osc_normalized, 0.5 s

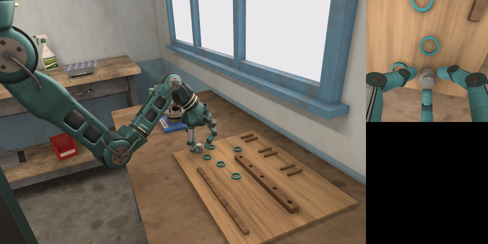R 504 165 32, 0 0 -100, -97 24 0, 36, tips 0 -27 152, 23 13 152, -23 13 153. Base. Camera 286 -580 498, 20 88 -43, 96 -27 -10

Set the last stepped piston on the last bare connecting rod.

[0.000, 0.000, 0.000, 0.000, 0.000, 0.000, 0.70, 0.000, 0.050, 0.000, -0.035, -0.022, 0.001, 0.043, -0.026, 0.001, 0.000, 0.000, 0.000]
